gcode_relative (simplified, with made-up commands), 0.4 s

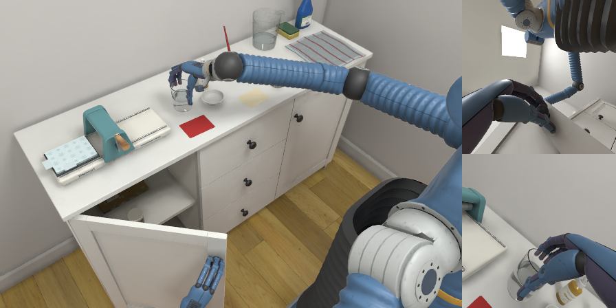R 882 166 889, 30 22 -93, 94 12 33, 73, tips 14 -2 144, 23 86 143, 5 87 143, -10 82 138. L 407 384 651, 57 -82 -5, 25 23 -94, 27, tips 15 -19 146, 23 -64 143, 6 -58 144, -10 -55 138. Camera 8 682 1689, 51 -44 -74, -62 -78 3

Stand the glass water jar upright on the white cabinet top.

T1 G91 G1 X14.0 Y-1.3 Z-20.5 A0.0 B0.0 C0.5 S57.8
T2 G91 G1 X0.0 Y0.1 Z0.0 A0.0 B0.0 C0.0 S12.2
